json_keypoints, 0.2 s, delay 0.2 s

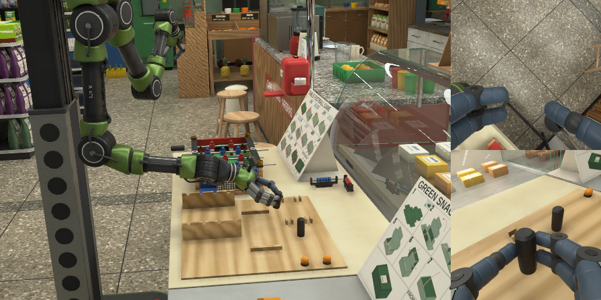R 582 -306 887, 77 -47 -43, -54 -84 -4, 16, tips 0 -17 145, 12 17 147, -12 17 146. L 259 704 1171, -21 26 -94, 76 65 1, 36, tips 0 27 129, 12 -26 130, -12 -26 131. Base. Camera 325 -1882 1559, 6 95 -31, 100 -8 -4
{"right": {"points": [490.0, -249.2, 938.5, 592.3, -290.6, 888.0, 572.7, -321.3, 886.6], "thumb": [0.0, -16.6, 144.6], "index": [11.5, 16.8, 146.7], "middle": [-11.5, 16.9, 146.5]}, "left": {"points": [284.3, 672.4, 1284.2, 280.3, 722.0, 1171.4, 237.6, 685.5, 1170.9], "thumb": [0.0, 27.4, 129.2], "index": [11.5, -25.8, 130.4], "middle": [-11.5, -25.8, 130.7]}, "base": [0.0, 0.0, 0.000]}

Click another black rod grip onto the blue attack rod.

{"right": {"points": [496.8, -247.4, 935.4, 594.9, -295.1, 884.0, 583.1, -313.5, 883.3], "thumb": [0.0, -4.4, 139.7], "index": [11.5, 4.9, 142.7], "middle": [-11.5, 6.6, 143.0]}, "left": {"points": [293.6, 674.9, 1280.7, 288.5, 724.2, 1167.9, 246.1, 687.9, 1167.7], "thumb": [0.0, 27.5, 129.1], "index": [11.5, -25.9, 130.3], "middle": [-11.5, -25.8, 130.0]}, "base": [81.2, 21.3, -0.002]}
